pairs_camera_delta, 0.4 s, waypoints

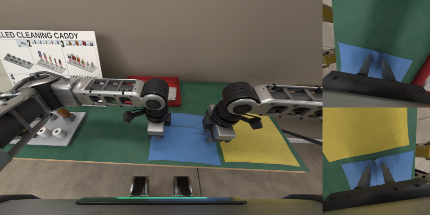R 181 107 422, 0 62 79, -5 79 -61, 30. L -14 96 430, 0 61 79, 5 -79 61, 30. Base. Head 0 52. Camera 412, 0 -62 -79

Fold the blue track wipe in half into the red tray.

R: position x=+0 y=+7 z=-2 rotation rx=-0.5 ry=+0.0 rz=+0.1 grip=-6 | L: position x=-1 y=+7 z=-1 rotation rx=-0.5 ry=+0.3 rz=+0.4 grip=-9
